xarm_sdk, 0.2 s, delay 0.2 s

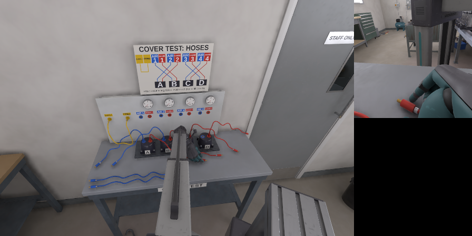R 147 -618 866, -59 -30 -75, -44 90 -1, 12, tips 12 25 122, 15 67 123, 6 36 86, -8 31 77, -18 32 70. Base. Head -64 35. Camera -9 89 1696, 35 -74 -58, -90 -43 0
arm.set_servo_cartesian([146.9, -617.9, 866.2, -179.4, -41.5, -154.1])
arm.set_gripper_position(106)
arm.move_thumb(12.1, 25.0, 121.5)
arm.move_index(15.2, 66.7, 122.6)
arm.move_middle(6.4, 36.3, 85.9)
arm.move_ring(-8.2, 31.3, 77.4)
arm.move_little(-18.4, 32.1, 70.1)
base.move(0.0, 0.0, 0.0)
head.move(-64.3, 35.2)

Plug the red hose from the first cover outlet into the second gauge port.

arm.set_servo_cartesian([175.3, -608.1, 900.2, -175.4, -39.4, -155.9])
arm.set_gripper_position(76)
arm.move_thumb(14.5, 28.3, 121.7)
arm.move_index(15.1, 67.2, 122.8)
arm.move_middle(6.4, 36.5, 86.7)
arm.move_ring(-9.2, 31.0, 77.5)
arm.move_little(-17.6, 32.5, 70.7)
base.move(0.0, -0.1, 0.0)
